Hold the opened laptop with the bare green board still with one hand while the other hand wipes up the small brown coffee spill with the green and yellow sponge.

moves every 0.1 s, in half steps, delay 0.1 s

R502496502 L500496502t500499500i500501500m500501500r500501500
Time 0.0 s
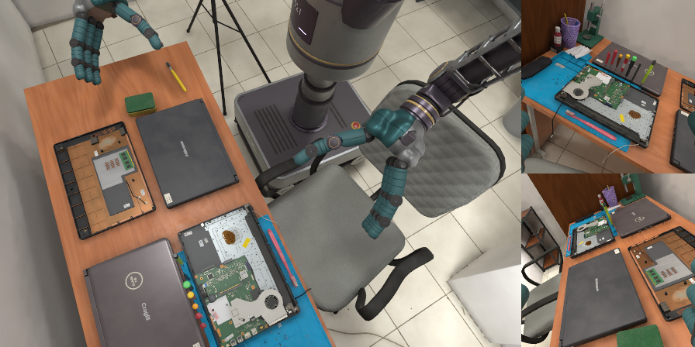C566 R409708433538533414410535474202t500381732i537616735m500616735r463616735e437598554 L560694327434545440426475563202t500620732i537383734m500383734r463383734e629546358

R502502502502498504500t500506500i500494500m500494500r500494500 L496500496500500498500t500494500i500506500m500506500r500506500
R504510500505496512500t500511500i500489500m500489500r500489500 L487504485498502496500t500488500i500512500m500512500r500512500
R506514496507492518500t500511500i500489500m500489500r500489500 L477510471498506492500t500489500i500512500m500512500r500512500
R508514496509490520500t500509499i500489499m500489499r500489499 L468514462499506486500t500490500i500511500m500511500r500511500
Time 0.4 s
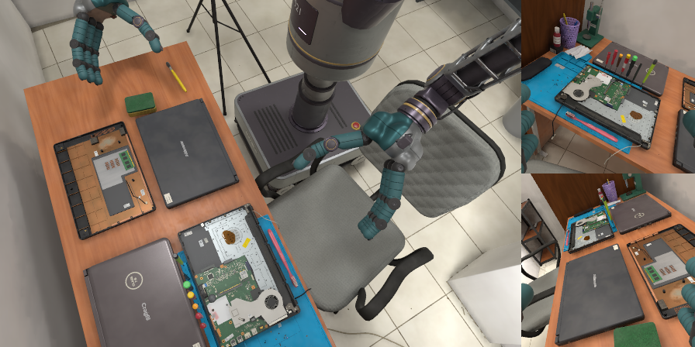C566 R410710433538537415409531473190t500389733i537608735m500608735r463608735e437597553 L558695324434546441427477564190t500611732i537393735m500393735r463393735e628546357

R508514496511490521500t500507499i500489499m500489499r500489499 L460518452499508480500t500493500i500511500m500511500r500511500
R508514498513492523500t500506500i500489500m500489500r500489500 L451522444497512476500t500494500i500511500m500511500r500511500
R508512498513490523500t500507500i500488500m500488500r500488500 L445524437494514470500t500494500i500511500m500511500r500511500
R508510496511490523500t500508500i500494500m500494500r500494500 L443524435496514466500t500493500i500511500m500511500r500511500
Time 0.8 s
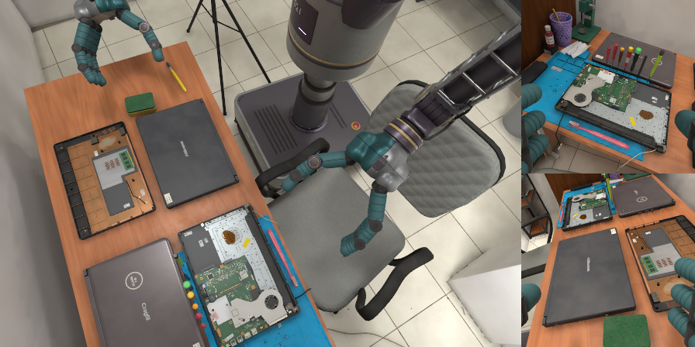C566 R411715431536549421407519469168t500398732i537594734m500594734r463594734e438591549 L548701313436553445430488571167t500602733i537407735m500407735r463407735e619544356

R506510498511490521500t500508500i500495500m500495500r500495500 L443522435496514464500t500492500i500511500m500511500r500511500
R508510498513490521500t500509499i500496500m500496500r500496500 L445522437496514464500t500491499i500511500m500511500r500511500
R508510500513490523500t500509499 L447522439496514464500t500491499i500505500m500505500r500505500
R508510498511490523500t500503500i500496500m500496500r500496500 L447522439494514464500t500491499i500504500m500504500r500504500
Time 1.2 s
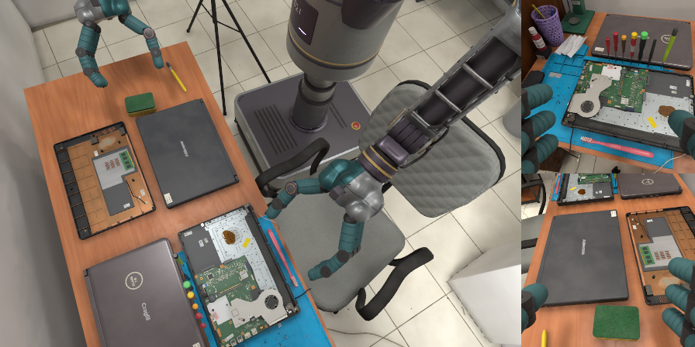C566 R412718430533561428407506463150t500408732i537587734m500587734r463587734e439583545 L536708299443566451439507579144t500592732i537420735m500420735r463420735e607542356

R508512498511490521500t500499500i500499500m500499500r500499500 L445522437494514464500t500490500
R508510496513490521500t500499500i500499500m500499500r500499500 L443522435494512464500t500499500
R508512496513490521500t500508501i500496501m500496501r500496501 L443524435494512466500t500493501i500506500m500506500r500506500
R508512498513490521500t500504500i500500501m500500501r500500501 L443524439494512470500t500497500i500501500m500501500r500501500
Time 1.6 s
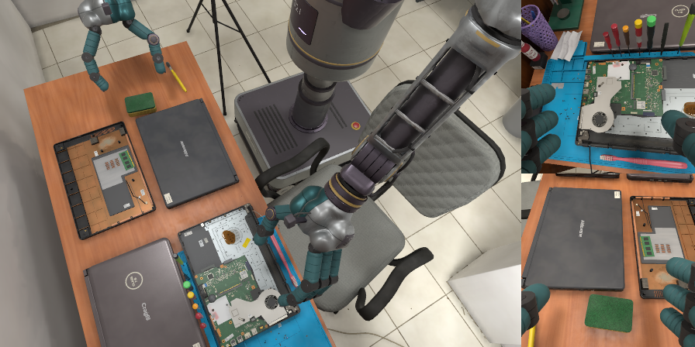C566 R414722429527572436410494456147t500409732i537585734m500585734r463585734e441576539 L524715284454576454453523585135t500585732i537422735m500422735r463422735e591543355

R510514497511490523500t500502500i500501500m500501500r500501500 L449520445495508474500t500493500i500502500m500502500r500502500
R512514495511490523500 L460516454493506480500t500498500i500498500m500498500r500498500
R510516497511492519500 L468512466493504484500t500499500
R508514498511494515500 L479510475495502490500
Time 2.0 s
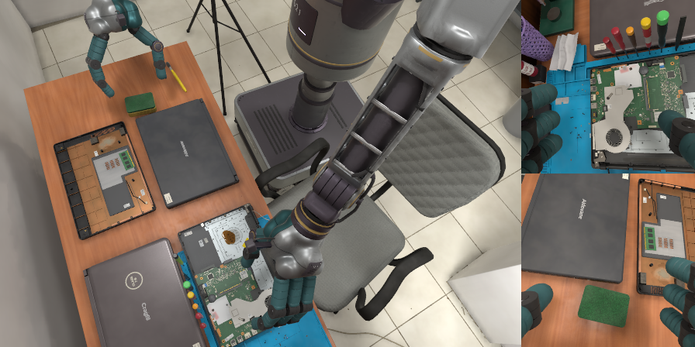C566 R415726428518580443415483449143t500413732i537585735m500585735r463585735e443570533 L514721272464582455465532588128t500580732i537424735m500424735r463424735e576549354

R508508500507494512500 L485502485496500494500
R506500500
hold
R500496504 L504496504
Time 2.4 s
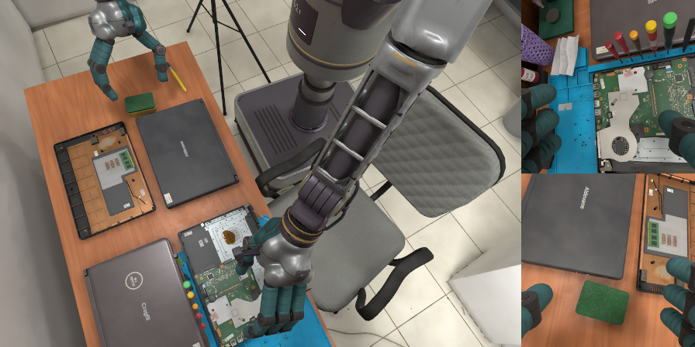C566 R416728428515583447418480446144t500413732i537585735m500585735r463585735e445568529 L511722269466582455467535588129t500580732i537423735m500423735r463423735e568551354

hold
hold
L500494504
R502496504 L502492506
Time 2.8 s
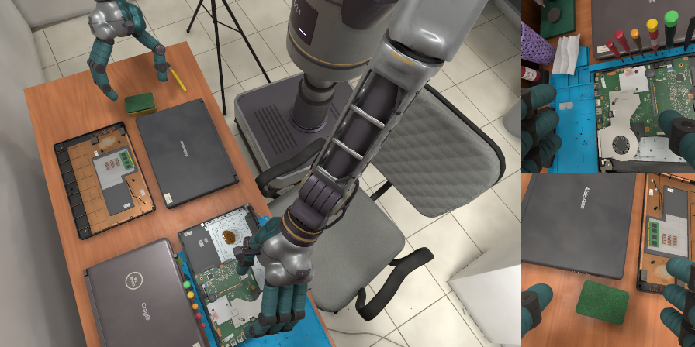C566 R416728428515583447418480446144t500413732i537585735m500585735r463585735e445568529 L511722269466582454466535587129t500580732i537423735m500423735r463423735e567551354

L502492504
R502494504
hold
hold
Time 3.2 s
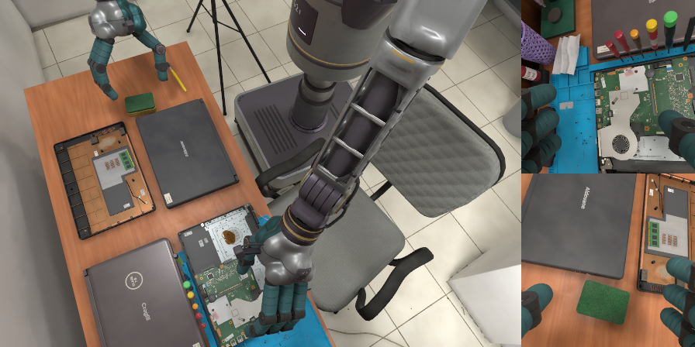C566 R416728428515583447418480446144t500413732i537585735m500585735r463585735e445567529 L511722270466582454466535587129t500580732i537423735m500423735r463423735e567551355

R500512500t500503500i500497500m500497500r500497500
R498530498t500509500i500491500m500491500r500491500
R496544496t500511500i500488500m500488500r500488500
R494548494t500510500i500488500m500488500r500488500
